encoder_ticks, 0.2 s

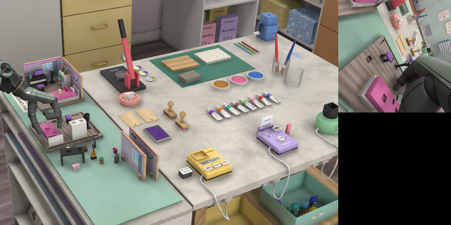R joints -51 -7 101 -45 -78 32, 433 189 825, 13 -47 -87, 98 21 3, 35, tips 20 19 149, 19 93 150, 8 53 89, -13 48 80. Torso joints 741. Camera 251 -1519 1951, 30 79 -53, 95 -32 5
1471,1963,3199,1539,1157,2414,35,20,19,149,19,93,150,8,53,89,-13,48,80,741

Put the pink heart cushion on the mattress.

1478,1963,3233,1545,1137,2385,32,20,22,149,19,89,150,8,53,89,-13,48,79,741
